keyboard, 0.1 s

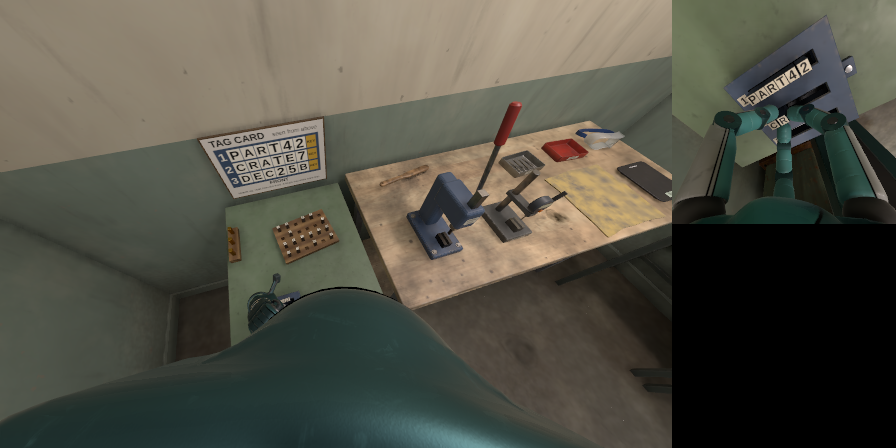R -195 774 140, 4 100 2, 71 -1 -70, 14, tips 0 -17 152, 12 7 152, -13 8 152. Base. Camera 823, 0 84 54, 100 0 0

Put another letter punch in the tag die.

> z3
